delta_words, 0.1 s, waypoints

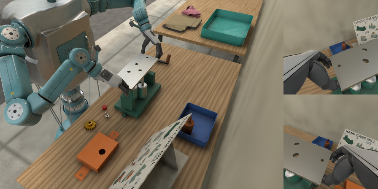R -91 582 649, 20 91 36, 84 3 -55, 54, tips 15 12 124, 21 81 126, 4 82 125. L 47 582 898, -21 91 -37, -91 -3 42, 54, tips 15 -12 125, 21 -81 125, 4 -81 125. Base. Camera 797, 1 69 72, 100 -1 0

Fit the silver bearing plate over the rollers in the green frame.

R right 15 down 5 away 34 ccw 1 open 1t506498500i501500500m500500501 L right 11 down 4 away 25 cw 1 open 2t508502499i502498500m500500500 B501500500
